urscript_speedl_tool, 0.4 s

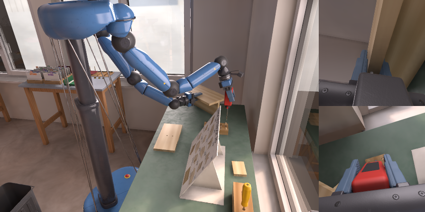R 393 610 1252, 32 94 -12, -34 0 -94, 46. L 249 715 1528, 85 1 52, 0 100 -1, 19. Base. Camera 1648, -3 46 89, 100 6 0

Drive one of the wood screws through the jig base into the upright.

speedl(in_tool([-0.003, 0.000, 0.005, 0.00, 0.00, 0.00]), a=5) # right
rq_move(157) # right
speedl(in_tool([0.000, 0.000, 0.000, 0.00, 0.00, 0.00]), a=5) # left
rq_move(255) # left
set_base([0.000, 0.000, 0.000])
